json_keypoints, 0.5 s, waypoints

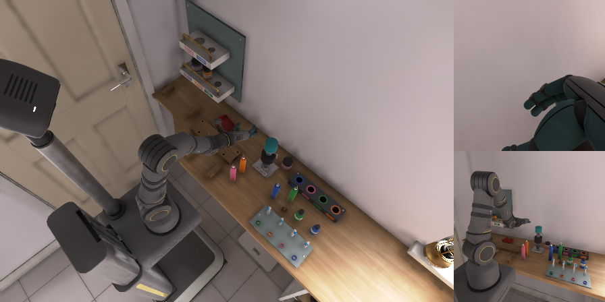R 552 25 270, 79 45 -42, 50 -86 3, 51, tips 13 8 105, 17 71 106, 4 72 106. Base. Camera -3 -415 1223, 37 37 -86, 72 -70 1
{"arm": {"points": [456.6, -28.9, 320.3, 533.7, 55.6, 269.3, 569.5, -6.1, 271.2], "thumb": [12.8, 7.5, 104.5], "index": [17.5, 71.3, 105.6], "middle": [3.6, 71.6, 105.5]}, "base": [0.0, 0.0, 0.000]}

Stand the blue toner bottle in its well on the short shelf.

{"arm": {"points": [423.2, -232.4, 313.5, 493.8, -156.5, 243.2, 528.3, -218.7, 247.0], "thumb": [13.0, 7.2, 104.5], "index": [17.5, 71.4, 105.7]}, "base": [0.0, -0.1, 0.000]}
